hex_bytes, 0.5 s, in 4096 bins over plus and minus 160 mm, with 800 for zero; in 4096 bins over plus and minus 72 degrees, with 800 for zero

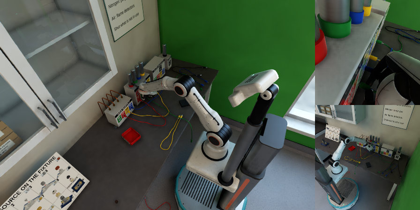R -197 1178 1177, -34 94 10, 52 10 85, 0, tips 20 54 152, 26 82 157, 9 64 89, -14 60 80, -31 60 72. Base. Camera 2049, -5 73 68, 100 7 0

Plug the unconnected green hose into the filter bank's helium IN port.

81D8147E9800800800FF9800800800800800800800800800800800800800800800800800800
